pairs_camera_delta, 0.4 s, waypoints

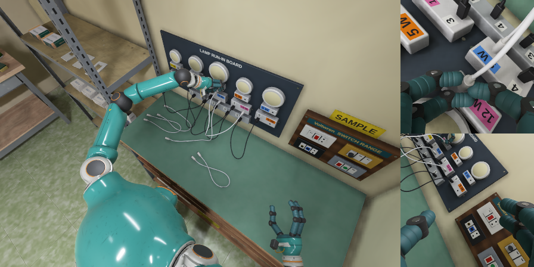R 294 264 719, 1 -87 49, 46 -43 -78, 79, tips 0 -48 146, 12 47 147, -12 48 147. L 95 -226 1031, 72 8 69, -69 21 70, 0, tips 0 9 130, 12 -12 132, -12 1 127. Base. Camera 1024, -7 -55 -83

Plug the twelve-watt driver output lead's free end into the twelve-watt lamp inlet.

R: position x=+1 y=-1 z=+1 rotation rx=-0.1 ry=+0.0 rz=+0.0 grip=+1 thumb thumb_x=+0 thumb_y=+0 thumb_z=+0 index index_x=+0 index_y=+0 index_z=+0 middle middle_x=+0 middle_y=+0 middle_z=+0 | L: position x=+1 y=-2 z=+1 rotation rx=+0.1 ry=-0.1 rz=-0.5 thumb thumb_x=+0 thumb_y=-3 thumb_z=-2 index index_x=+0 index_y=+4 index_z=-1 middle middle_x=+0 middle_y=+1 middle_z=-1
